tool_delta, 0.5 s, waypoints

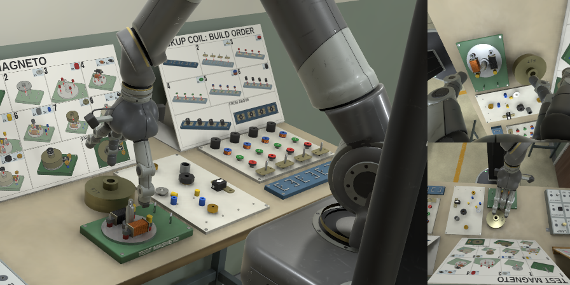R -101 661 1293, -4 100 6, -52 -7 85, 135, tips 0 -81 176, 30 125 157, 0 77 178, -30 125 157. Camera 778, 5 40 91, 99 -11 0

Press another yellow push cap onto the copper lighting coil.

R454519501499494583465t500514500i500500500m500477500r500500500
